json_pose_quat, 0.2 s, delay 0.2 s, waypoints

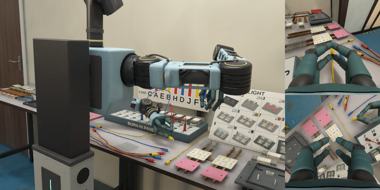R 361 -350 234, -17 12 -98, 58 82 0, 16, tips 19 -16 131, 19 16 131, -19 16 131, -19 -16 131. L 358 -172 75, -38 -87 -33, -91 40 -2, 0, tips 19 3 131, 19 -7 132, -19 -8 131, -19 8 131. Base. Camera -658 -723 504, 80 56 -22, 58 -82 3
{"right": {"position": [0.361, -0.350, 0.234], "rotation": [0.101, -0.300, -0.948, -0.031], "gripper": 0.016, "thumb": [0.019, -0.016, 0.131], "index": [0.019, 0.016, 0.131], "middle": [-0.019, 0.016, 0.131], "ring": [-0.019, -0.016, 0.131]}, "left": {"position": [0.358, -0.172, 0.075], "rotation": [0.481, 0.441, -0.686, 0.322], "gripper": 0.000, "thumb": [0.019, 0.003, 0.131], "index": [0.019, -0.007, 0.132], "middle": [-0.019, -0.008, 0.131], "ring": [-0.019, 0.008, 0.131]}, "base": [0.000, 0.000, 0.000]}

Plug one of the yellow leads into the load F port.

{"right": {"position": [0.360, -0.350, 0.235], "rotation": [0.099, -0.297, -0.949, -0.031], "gripper": 0.015, "index": [0.019, 0.016, 0.132], "ring": [-0.019, -0.016, 0.132]}, "left": {"position": [0.382, -0.140, 0.131], "rotation": [0.431, 0.387, -0.785, 0.221], "thumb": [0.019, -0.021, 0.114], "index": [0.019, 0.030, 0.105], "middle": [-0.019, 0.028, 0.106], "ring": [-0.019, -0.027, 0.105]}, "base": [0.000, 0.001, 0.000]}
